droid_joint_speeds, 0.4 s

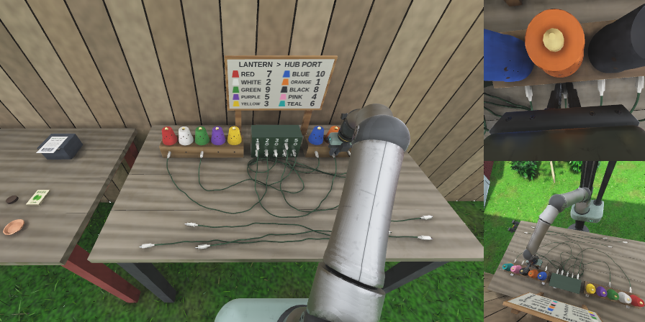R joints 23 56 -1 66 9 45 -29, 705 -264 49, 26 0 -97, 0 -100 0, 11. Torso joints 491. Base. Head 0 46. Camera 14 150 704, 70 0 -72, 0 -100 0

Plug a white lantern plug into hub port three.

[0.00, -0.02, 0.00, 0.01, 0.00, 0.01, 0.00, 0.80, 0.000, 0.000, 0.000, 0.000, 0.00, 0.00]
